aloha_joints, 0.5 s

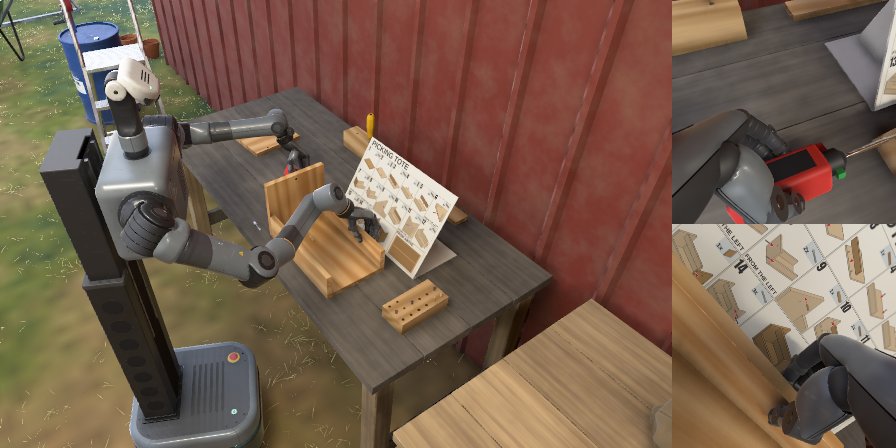R joints 51 7 -60 68 12 -66 39, 650 80 856, 12 -24 -96, 90 44 0, 11, tips 17 33 123, 25 60 125, 6 61 124, -14 61 121. L joints -7 57 6 97 71 -72 38, 470 462 849, -19 -58 -79, -80 -37 46, 35, tips 17 -22 123, 26 -73 125, 6 -73 126, -15 -72 121. Torso joints 681. Base. Camera 384 -1204 2048, 10 75 -66, 99 -15 -1
[-0.123, 0.987, 0.101, 1.696, 1.239, -1.261, 0.666, 0.36, 0.017, -0.022, 0.123, 0.026, -0.073, 0.125, 0.006, -0.073, 0.126, -0.015, -0.072, 0.121, 0.884, 0.128, -1.040, 1.179, 0.214, -1.148, 0.673, 0.12, 0.017, 0.033, 0.123, 0.025, 0.060, 0.125, 0.006, 0.061, 0.124, -0.014, 0.061, 0.121, 0.681, 0.000, 0.000, 0.000]

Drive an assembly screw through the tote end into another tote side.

[-0.140, 0.978, 0.108, 1.721, 1.224, -1.231, 0.661, 0.21, 0.022, -0.071, 0.100, 0.023, -0.039, 0.111, 0.007, -0.050, 0.115, -0.018, -0.066, 0.120, 0.883, 0.121, -1.044, 1.179, 0.210, -1.147, 0.681, 0.00, 0.027, 0.081, 0.093, 0.022, 0.029, 0.108, 0.006, 0.046, 0.117, -0.013, 0.050, 0.116, 0.681, 0.000, 0.000, 0.000]
